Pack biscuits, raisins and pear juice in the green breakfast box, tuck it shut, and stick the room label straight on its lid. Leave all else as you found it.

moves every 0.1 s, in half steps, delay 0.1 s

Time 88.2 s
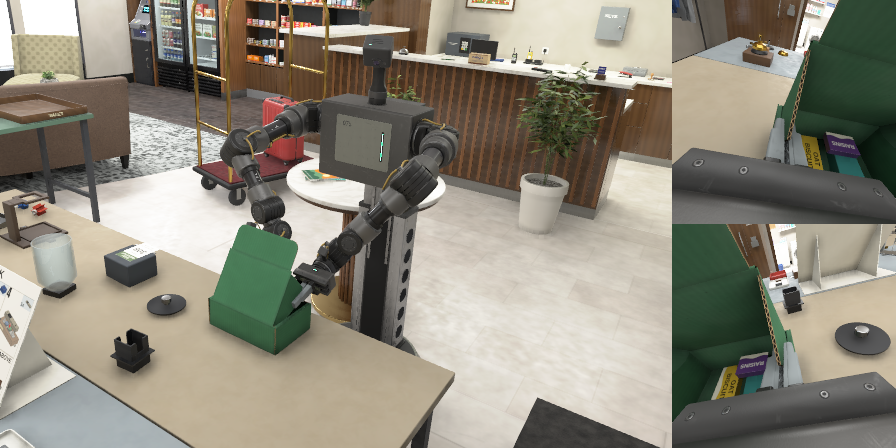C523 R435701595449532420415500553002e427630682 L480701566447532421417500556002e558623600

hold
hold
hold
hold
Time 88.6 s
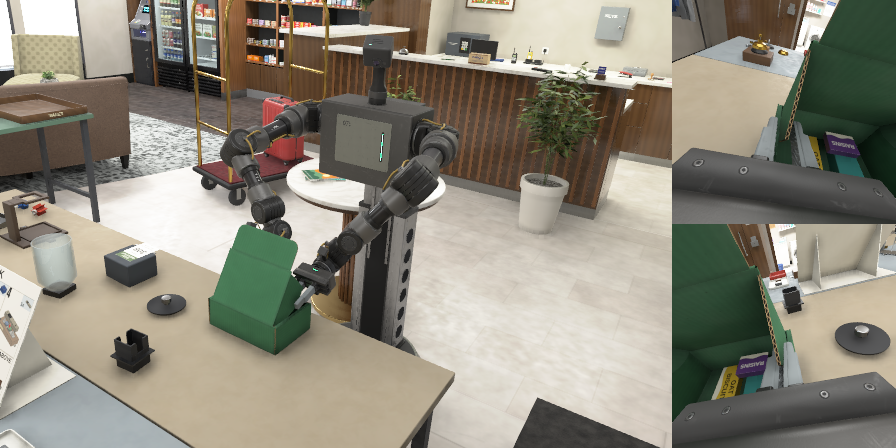C523 R435701595449532420415500553002e427630682 L480701566447533422417500556019e558623599

L506498511500502500500e511502496
L518494528500506500500e519492494
L528490543500510500504e518478496
L529488549500516500500e530490488
L529488549500520500509e556520483
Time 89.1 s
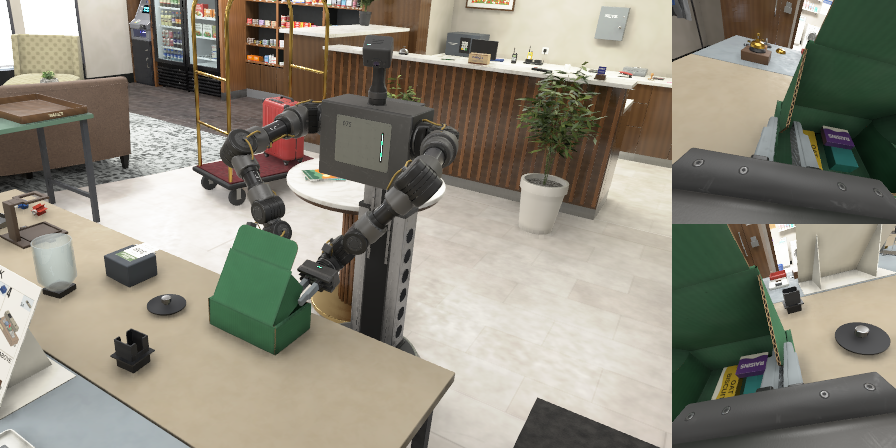C523 R435701595449532420415500553002e427631683 L484700572444533424420500560023e562621598

L538470536497526497500e586520479
Re503496497 L545442521496532493505e609486480
L545420508492538490500e631458483
L546410503492540488504e652450493
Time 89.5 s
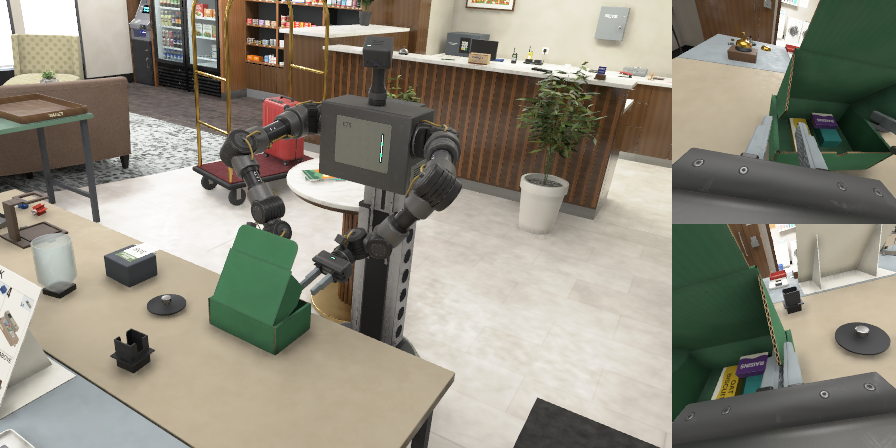C523 R435701595449532420415500553002e428630682 L493690579431535437434505575033e582620594

L537410502491540486500e641446505
L524410502490538484509e620442512
L501410504490540484500e584438516
L480412503492538482509e549442515
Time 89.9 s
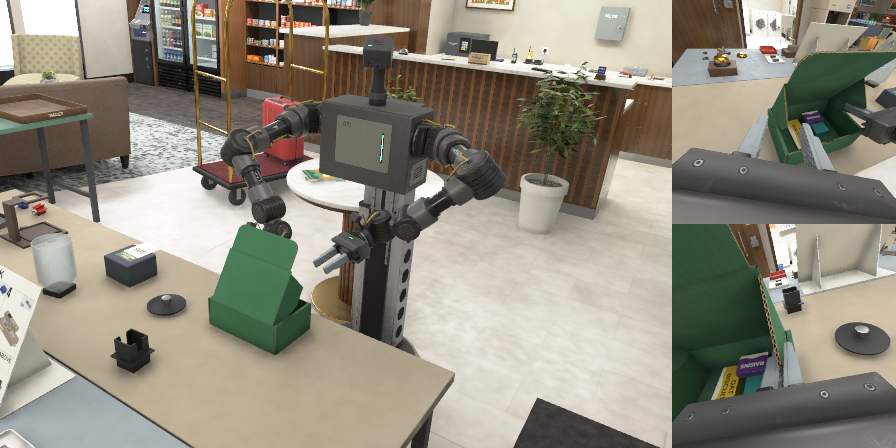C523 R435701595449532420415500553002e428630682 L498673580420538454457516589046e606609595

L458414500492538482500e518450511
L442416499492536482504e487450506
L435420497490536482500
L434422491490536484500
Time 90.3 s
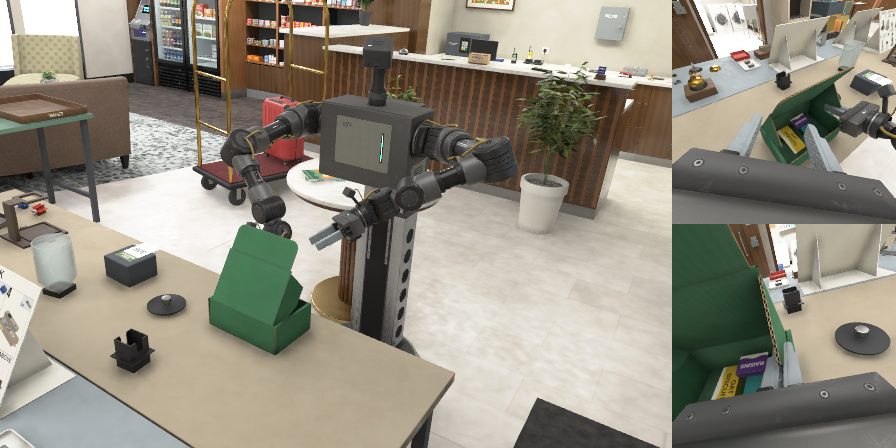C523 R435701595449532420415500553002e428630682 L489658580416545470479525595059e605599597

L437428483490538484500
L441428476489540487500
L449444473490538489500
L450460473490538491500
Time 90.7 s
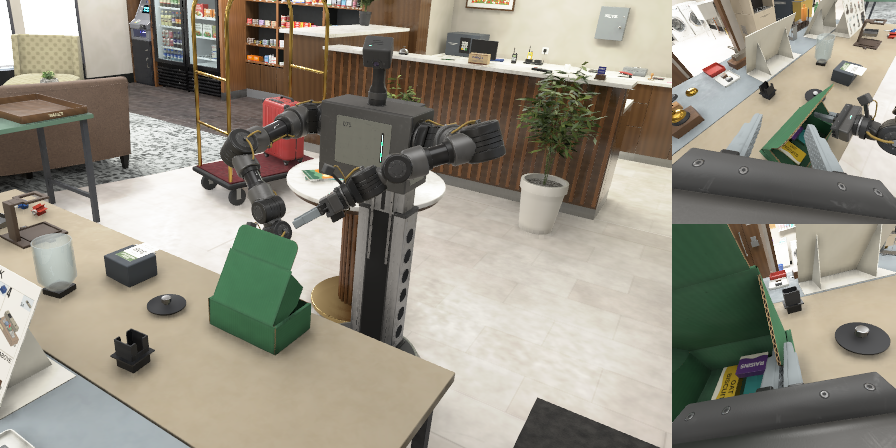C523 R435701595449532420415500553002e428630682 L477644576415551488507532594059e594590598

L454492476490538489500
L456524481489538487500
L458558487488536485500
L463576490488532485500
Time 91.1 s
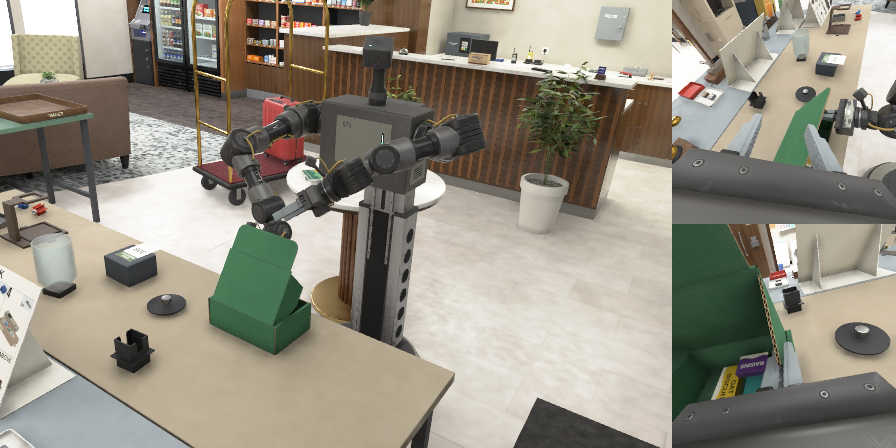C523 R435701595449532420415500553002e428630682 L469644572419558506533537587059e579591598

L470572493490526489500
L480556496493518492500
L489530498496510495500
hold
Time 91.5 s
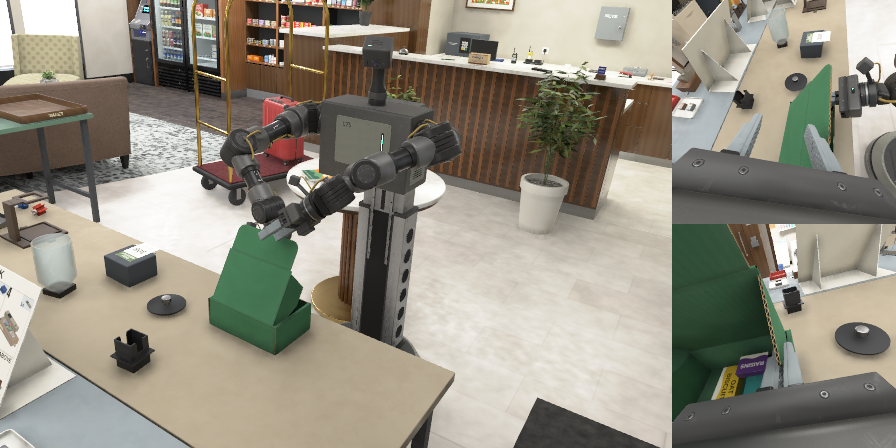C523 R435701595449532420415500553002e428630682 L463657571425565516550539578059e568597599

hold
hold
L508508510
L514516523500500500505
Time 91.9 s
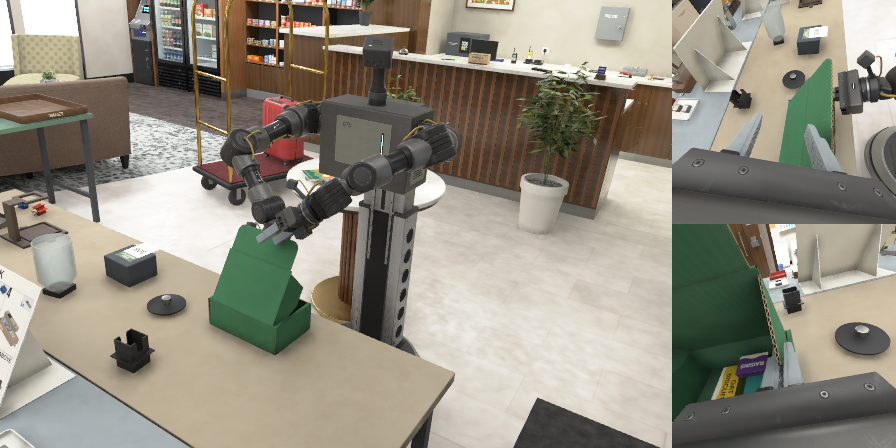C523 R435701595449532420415500553002e428630682 L463658571426565516550539577059e568597599

L519522530502500499500
L518524528504500499506
L517532526505500496500
L516540522505500496506
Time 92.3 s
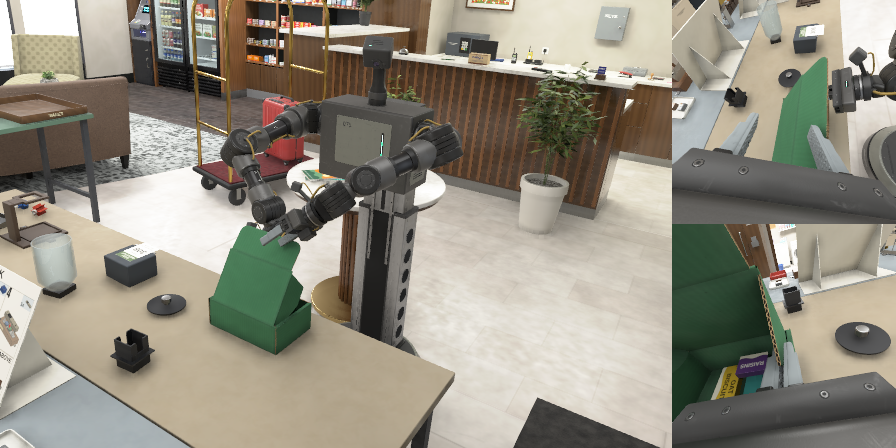C523 R435702596450532420415500553003e428630682 L466662576426565516550538578069e572597598

L513548519507502496500
L508554512508502493500
L504558505508500493500
L499556498508500493495
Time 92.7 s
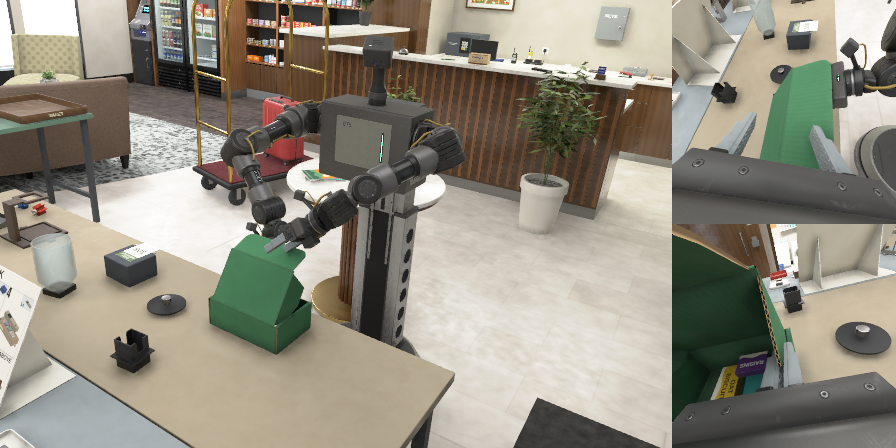C523 R435702595450532420415500553002e428630682 L468671579428567521552531579075e572602597

L498552494508500493500
L496544495506500494487
L496540495504500494500
L497536497505500496490
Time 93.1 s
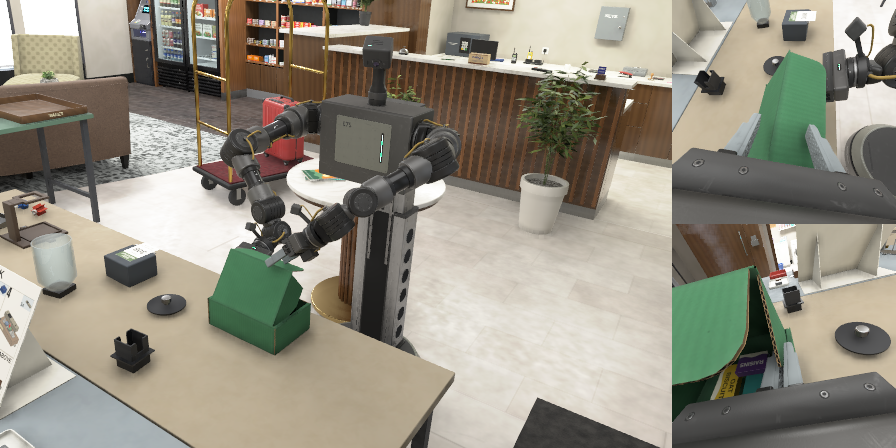C523 R435702595449532420415499553002e428630682 L468678578431568524553526581062e568608597

L497532492
R503498501497500499517 L498526494503500497500
L499522496
hold
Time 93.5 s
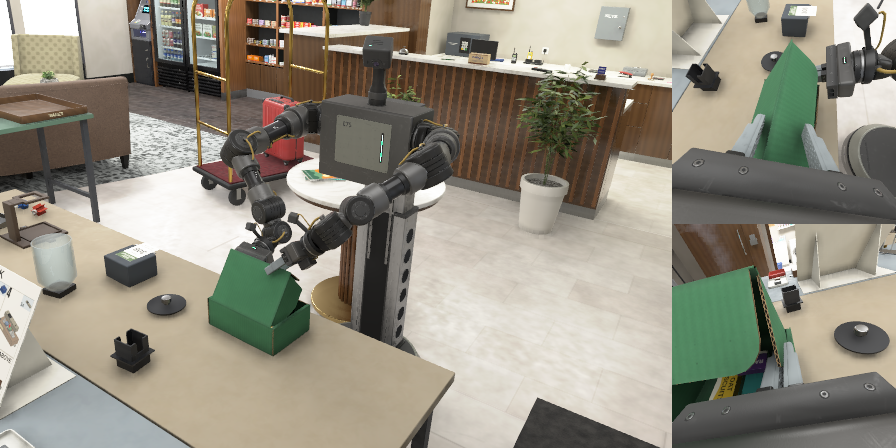C523 R435702595449532420416500554008e428631682 L467683577432568526554522581052e565611597

hold
L499508498500498500497
L499506498500498500509
R501500502 L499506498
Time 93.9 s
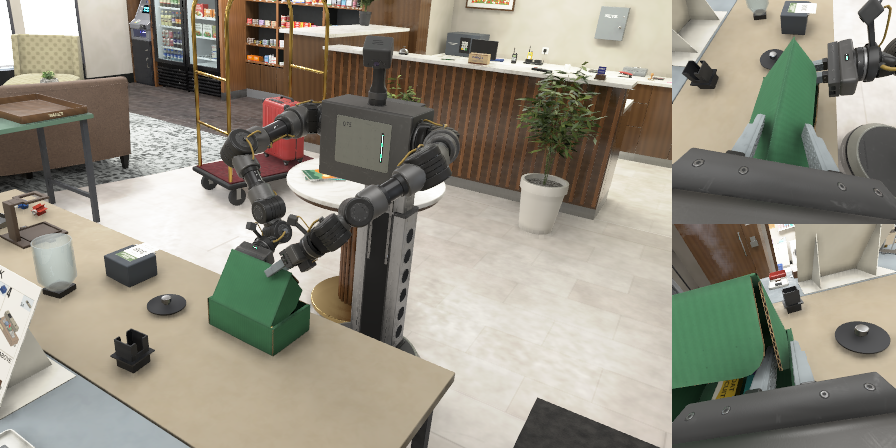C523 R435701596449532420416500554020e428630682 L467683577432569526553522582052e565612597

R510496518500496500500
R522492535500492500503
R533486552500484500500
R536484557502476499504
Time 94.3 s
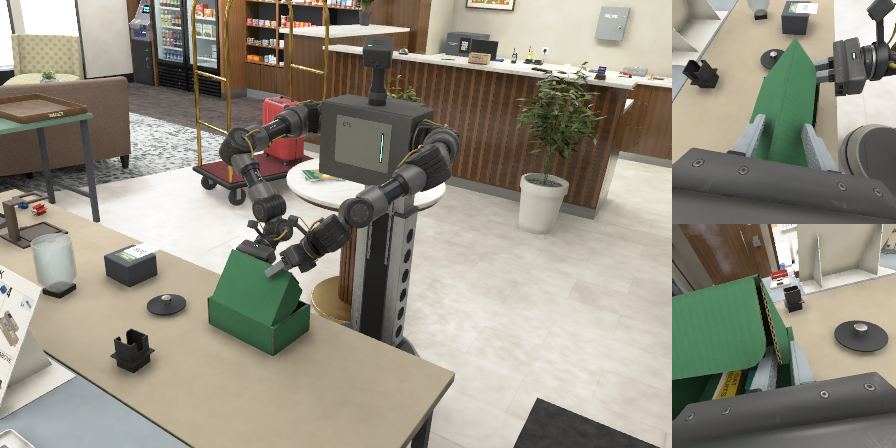C523 R439700601454532417413500549023e425627683 L467684577432569526553522582051e565612597

R520488552504474501500
R497496541508478499500e483444512
R482500534508478497500e433494550
R465500535509476497500e399522583 L501510502494500502500
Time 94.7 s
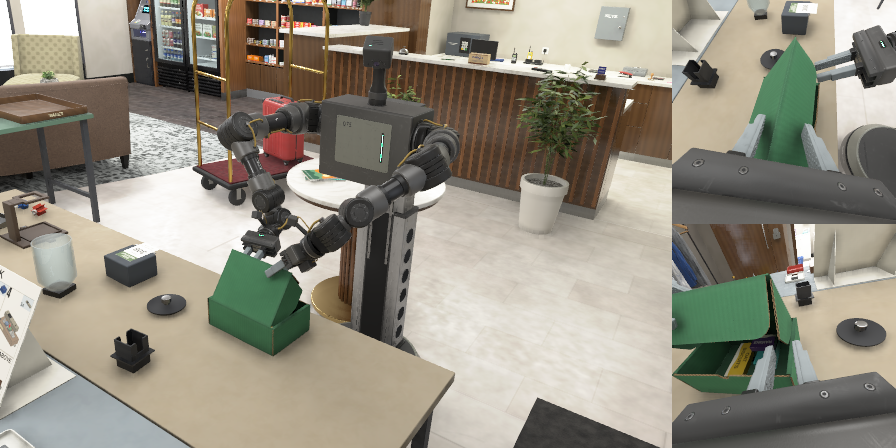C523 R442698609466535413407499536024e421616687 L467684577432568526553522582052e565612597

R450496540511470496505e401508595 L503516508489500504500
R451494542511466496500e417494596 L507528514482500510500
R455492541511466496500e422492601 L513536519479500513500e543522490
R467496533509472497500e440496584 L515544518476500517500
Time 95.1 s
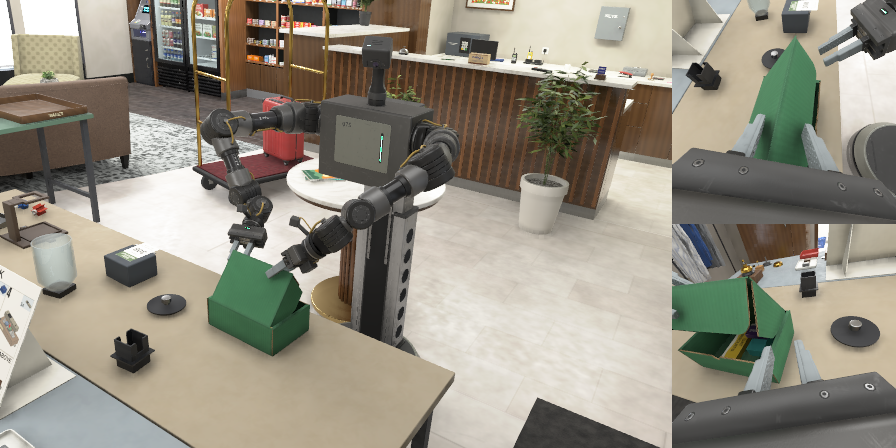C523 R433698618484542411402499517029e404617705 L468686579428567520552531580052e571613596

R472498522508480497500e457498565 L512548517475500515500
R483502512e476500536 L508546512475500515500
R491502503502496499500e491500516 L508544510477500514500e533548497
R499500498e499500503 L507538508479500513500e533550497
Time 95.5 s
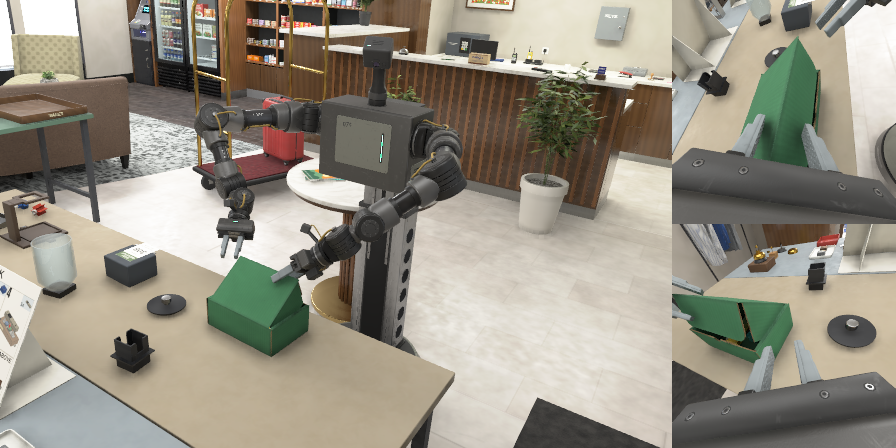C523 R428697622495546412400500506029e399617714 L470695583421560509547551572052e578620594

L508536506480500511500
L506530504487500506500
hold
hold
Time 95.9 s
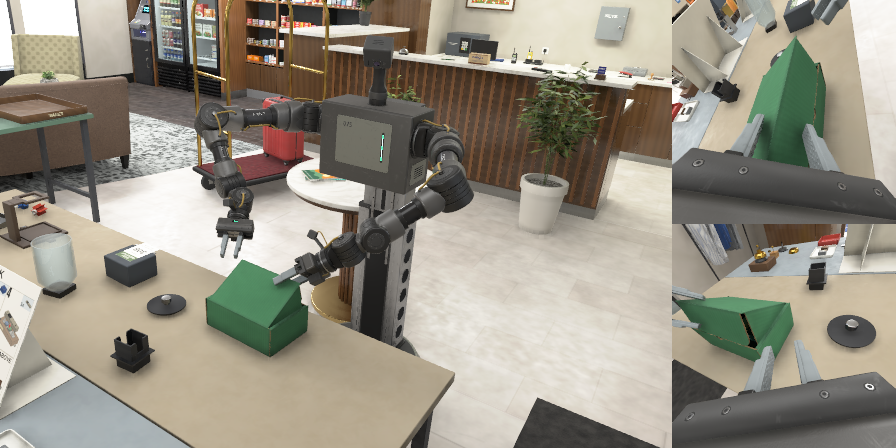C523 R429697622495546412400500506029e399617714 L471696584416554503542561567055e581625594

L504526501501500496509
L505526502
hold
hold
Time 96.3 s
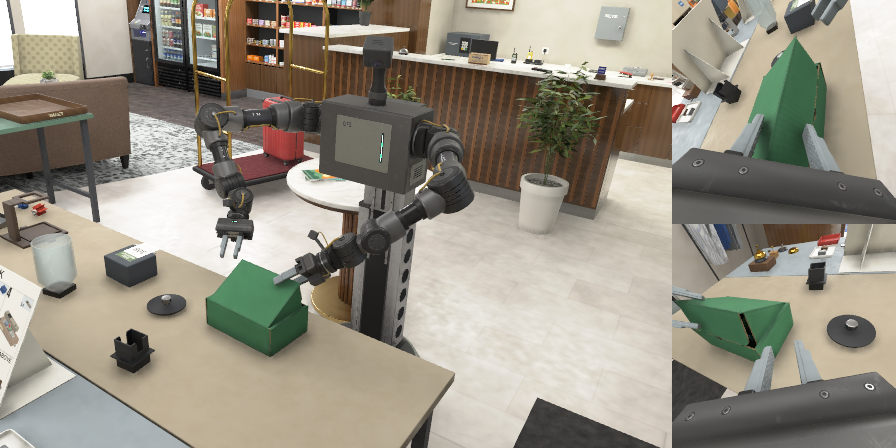C523 R428697622495546412400500506029e399617714 L471697583416554503542562566056e581625594

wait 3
R499502496
hold
R501502496
hold
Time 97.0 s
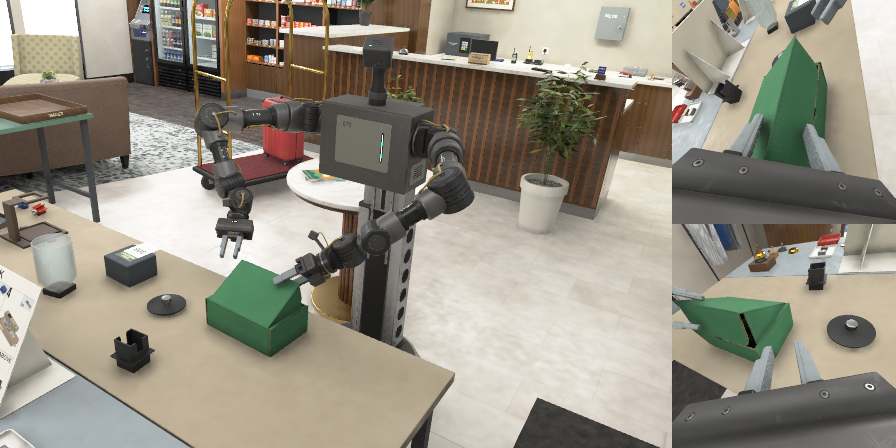C523 R428697622495546412400500506029e399617714 L471697583416554502542562566056e581625594

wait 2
L505520502
L503516501501500496500
L503512501501500497500
L500508500500500500500
L499506498495500504500
L499506496489500506490
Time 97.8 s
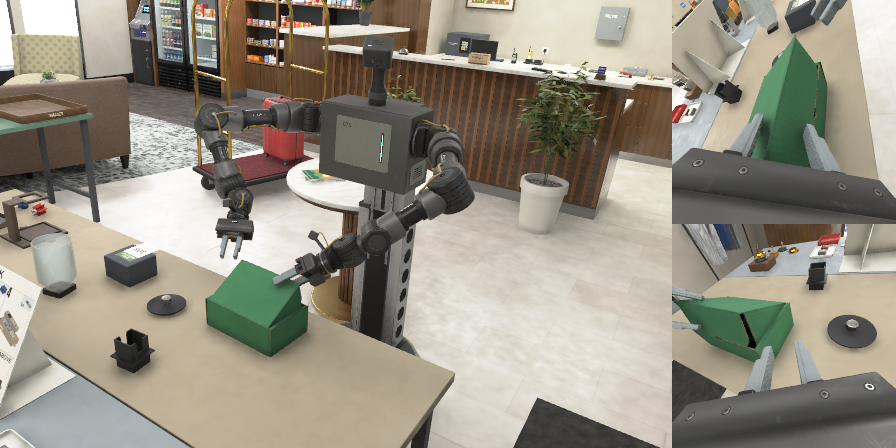C523 R429697621495546412400500506029e399617714 L471697583416553502542563566056e582626594

L499508496487500506494
L496504495488500508500
L499504496491500505503
L499502496495500504500
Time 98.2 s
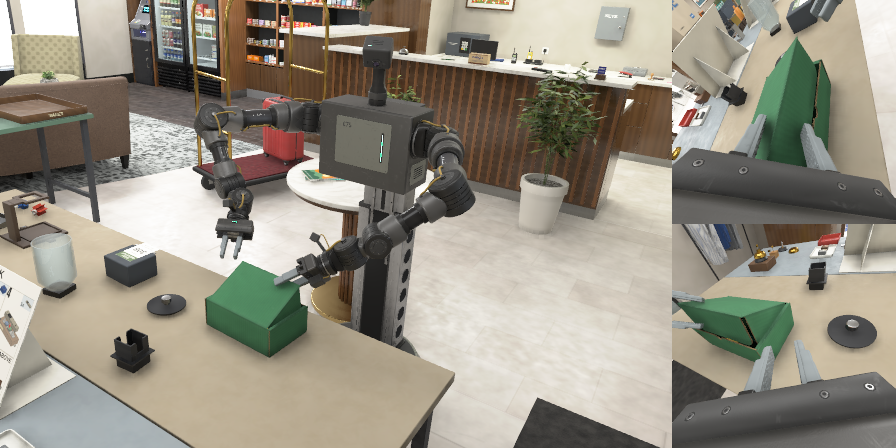C523 R429697621495546412400500506029e399617714 L470697583413549499538569561050e583628594

hold
hold
hold
L500508500497498503500
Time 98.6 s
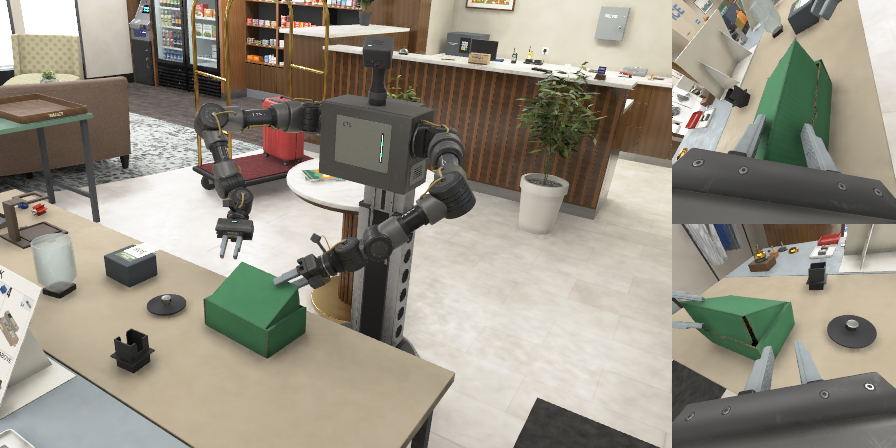C523 R428697622495546412400500506029e399617714 L470697583413548498538571560050e583628594

L501512502493498504500
L501512502
L501506502500502500514
L503508503513506489500
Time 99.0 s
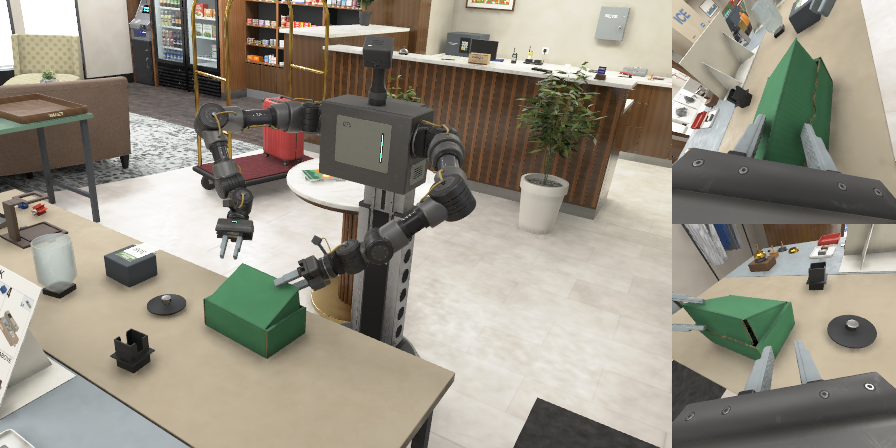C523 R428697621495546412400500506029e399617714 L471699583412547497537572559051e583630594

L506512506524512477524
L508514510524510477500
L512520515518504483500
L513530519512500492500
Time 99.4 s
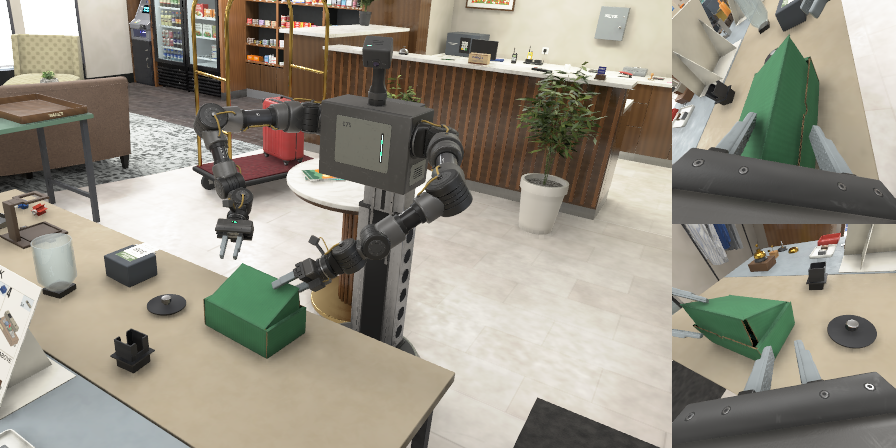C523 R428697621495546412400500506029e399617714 L472702585419557509548558566074e580627594

L512536517510500492500
L508540512508500493500
L507540508
L504540507
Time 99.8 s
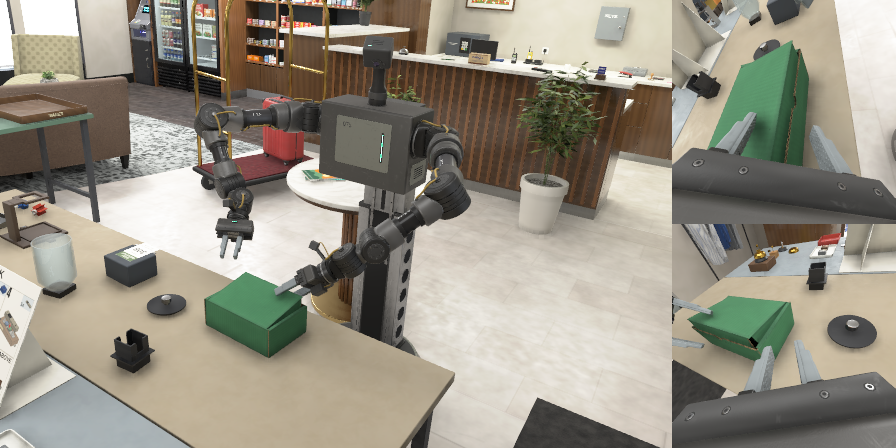C523 R428697621495547412400500506029e399617714 L474709587420560511550554568074e579630595

L504534505502500499500
L503522503
hold
hold
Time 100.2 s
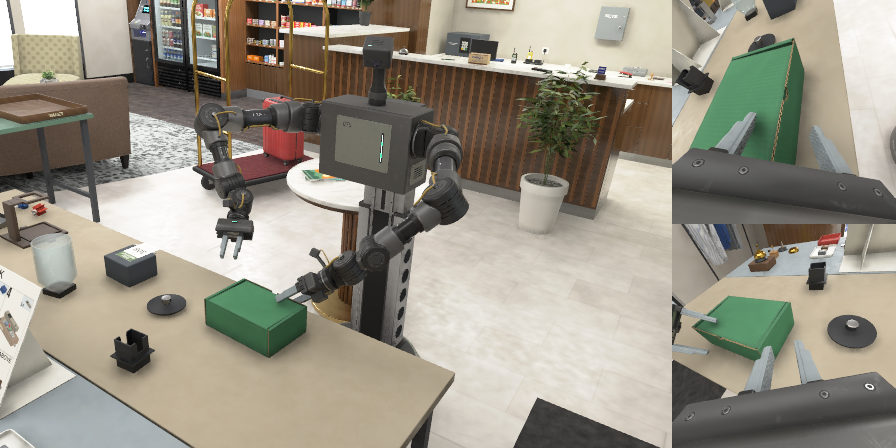C523 R428697622495546412400500506029e399617714 L474712588420559511550554568075e579634595

hold
R489500506500504494500e486512522 L500484500
R478498516497510486500e476528546 L502460499501500497489
R464498529496516476500e468536566 L502438495506496498500
R455496536494520470500e468538579 L506432494509492497463
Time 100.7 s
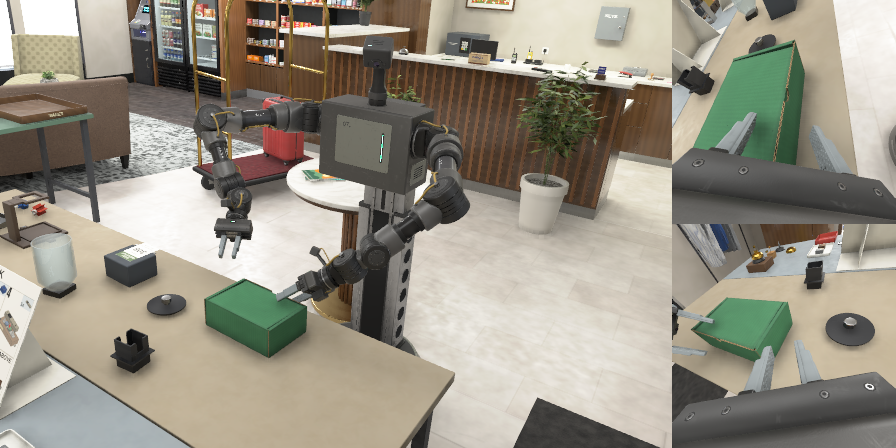C523 R426697623494546411401506510029e395621721 L475708587421560512550553569066e581629594

R452496540493520467500e470544584 L514446491517484494500
R452496540492522465500e473546589 L520462485522476490461
R452496538492522465500e479544592 L521472476528472488500
R450496538494522464500e485538581 L513472470528472490478
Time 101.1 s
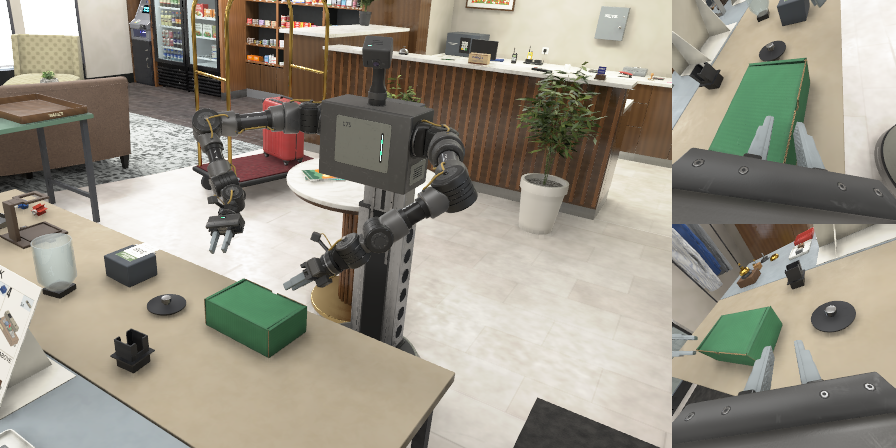C523 R415696632491543410408532525029e390629738 L478698585423563509541539582010e585622594

R448496541494522464500e489520572 L505474458528472490500
R448494541492524465500e492508558 L496474451528474490500
R450498538493524467500 L484474440528474488500
R450498538495522466500 L474474429526472489500
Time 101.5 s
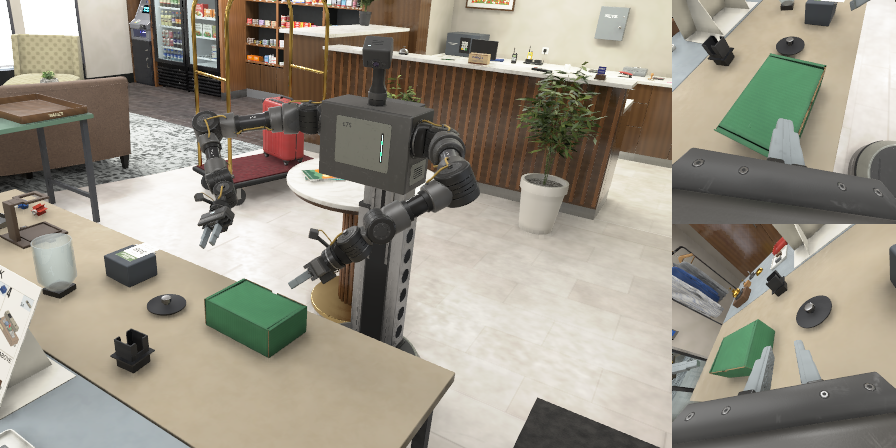C523 R406696639487542410421551535029e388632751 L478693577425566508529522593000e582620594

R450496538495522466500 L467476427524474490500
R448498541494522464500 L469478428522476490500
R450498540492524465500 L474480443519482494500
R450496540493522467500 L483488463513488495500
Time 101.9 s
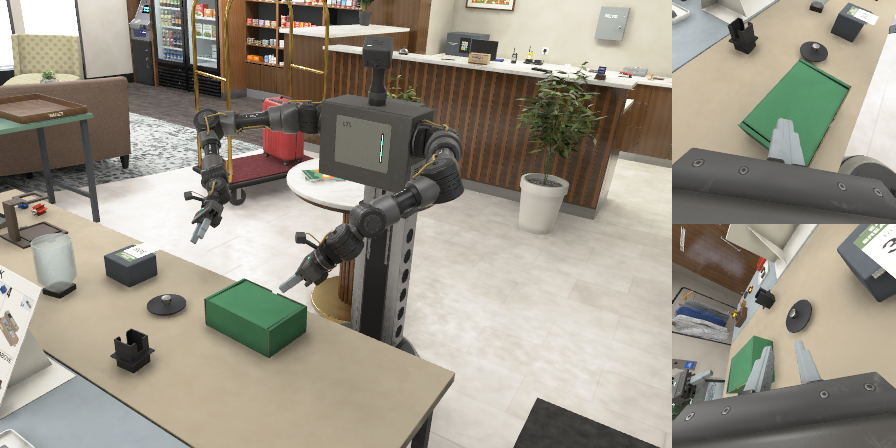C523 R395695647483541411445571543029e388632761 L471688562429570507512503599000e570619596

R450496540493522467500 L492496482506492498500
R450496540495522466500
R448496541494524464500e502490537
R448496541494524464500e502486537
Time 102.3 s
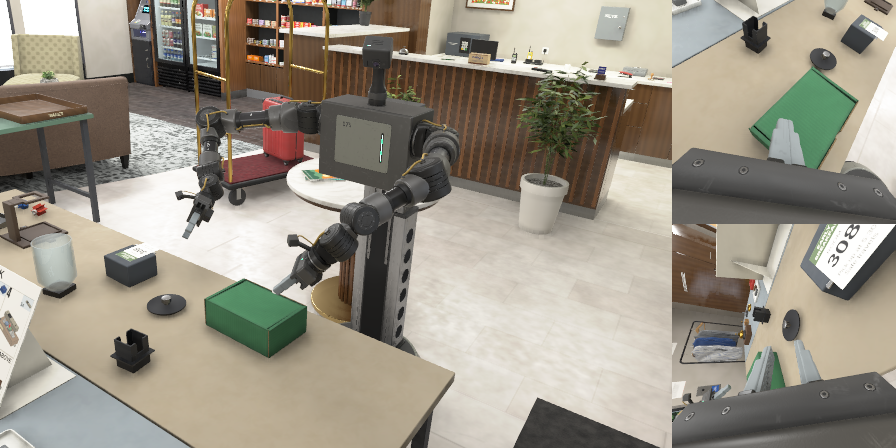C523 R387694654480542411467582546029e388631770 L470688559429570506509500600000e567619596

R450498538494522464500
R450498538493522467500
R448496539493524467500
R451498542495524466500
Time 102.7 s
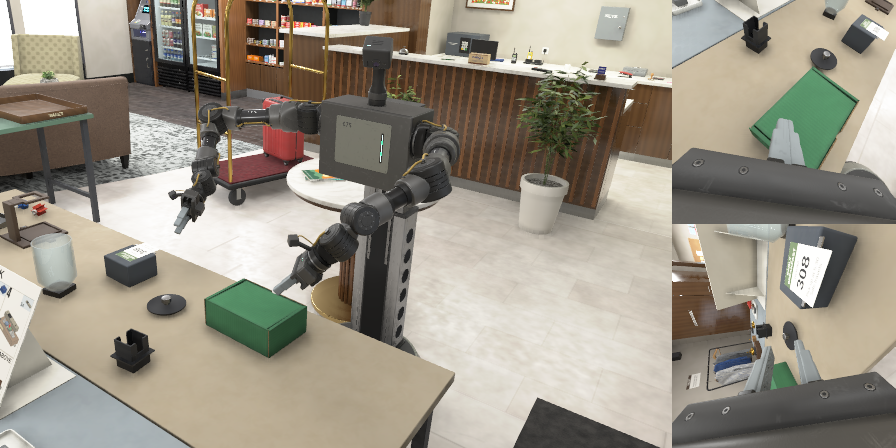C523 R376694663476543413498589545029e389629777 L470688559429570506509500600000e567619596

R452496540495522466500
R457496534494520470500
R467498526496514476500
R477500519497510484500
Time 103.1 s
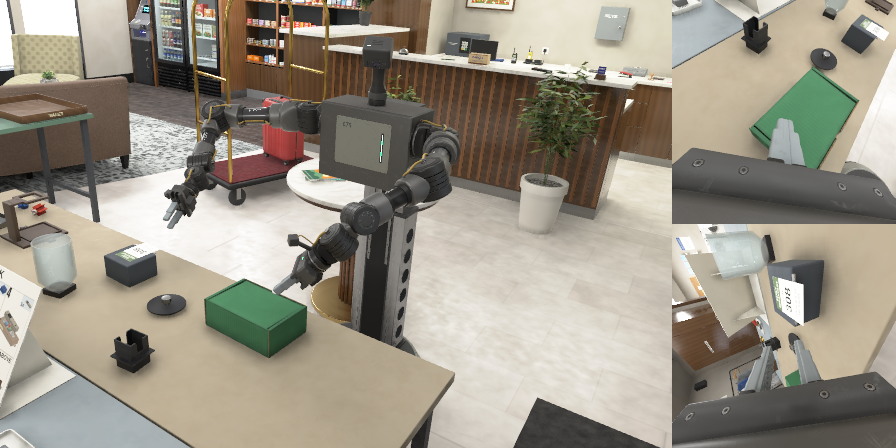C523 R368693670473545415520589540029e390628783 L470687559429570506509500600000e567619596

hold
R497500503499502498500
hold
hold
hold
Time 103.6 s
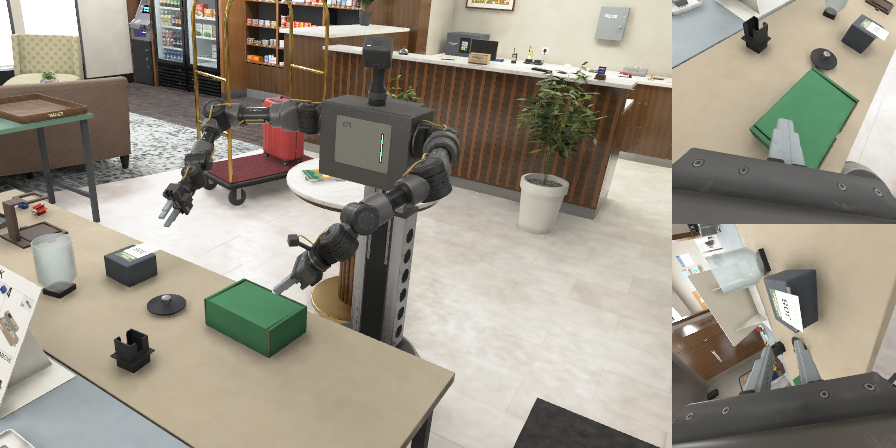C523 R366693671473545415526588539029e391628784 L470688559429570506509500600000e567619596

hold
hold
R501498502
hold
R501498502
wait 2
R496514493493500504500
R491530486486500509500
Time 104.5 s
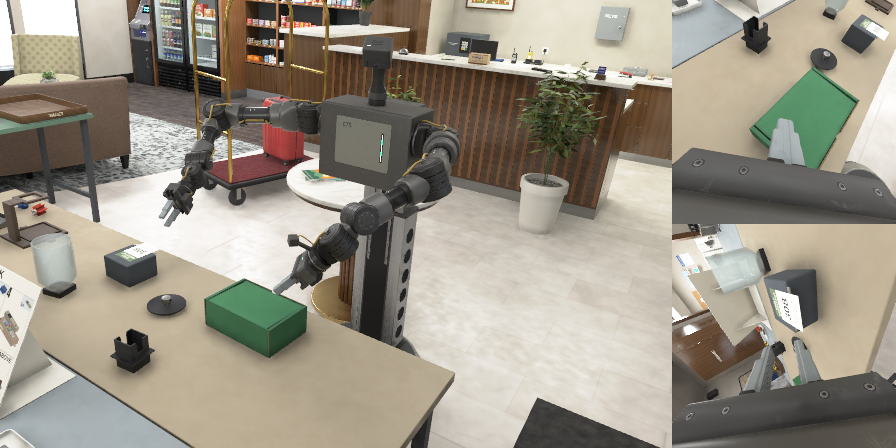C523 R366693672473545415526589538029e391629784 L470688559429570506509500600000e567619596

R487552481477500514500
R480562477470502519500e500570437
R479562475471502520500
R480550473474500517500
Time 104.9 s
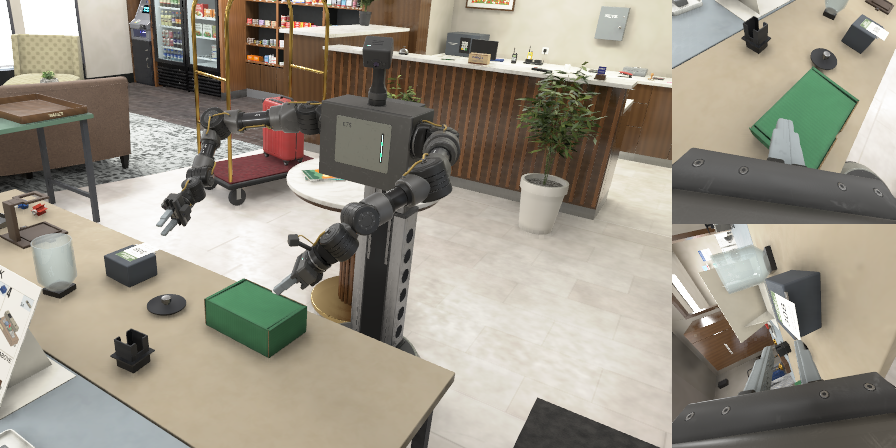C523 R362705667468526409515596522029e390641773 L470688559429570506509500600000e567619596

R481532470483500512500
R481518469
R478506467497502503500
R480504471
